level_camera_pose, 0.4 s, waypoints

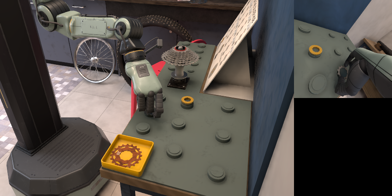R 0 521 671, 1 100 -3, 34 -3 -94, 24, tips 23 26 129, 22 87 130, 8 53 81, -13 49 72. Camera 530, -1 57 82, 100 3 0
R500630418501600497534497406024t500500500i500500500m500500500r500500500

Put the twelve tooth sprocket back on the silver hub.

R500624418501600497534497406010t500508498i501492497m500500496r500501496
